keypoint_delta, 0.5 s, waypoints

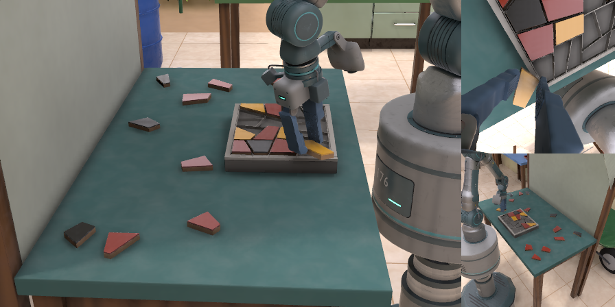R 148 524 1105, 19 97 16, 72 -24 65, 34. Base. Camera 604, -1 45 89, 100 2 0

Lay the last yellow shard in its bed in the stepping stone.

R530501653507500500523501452 B501500500
